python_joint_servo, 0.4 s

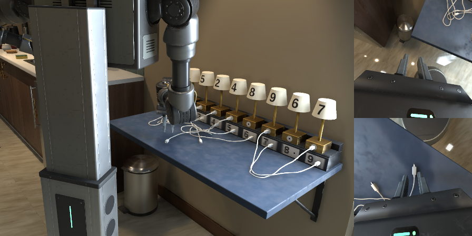R joints 14 1 -34 88 34 -111 170, 422 -122 63, -15 -3 -99, -17 98 0, 25. L joints 30 73 -66 130 -29 -41 89, 411 332 200, 53 -22 -82, -39 -92 0, 25. Torso joints 923. Base. Camera -891 -546 604, 91 26 -33, 29 -96 3
right.servo_j([0.236, 0.010, -0.599, 1.540, 0.593, -1.936, 2.965])
right.gripper.move(0.025)
left.servo_j([0.532, 1.267, -1.156, 2.270, -0.509, -0.717, 1.547])
left.gripper.move(0.025)
torso.move(0.923)
base.move(0.000, 0.000, 0.000)

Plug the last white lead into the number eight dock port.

right.servo_j([0.337, -0.085, -0.518, 1.192, 0.676, -1.961, 2.862])
left.servo_j([0.532, 1.267, -1.156, 2.271, -0.509, -0.717, 1.548])
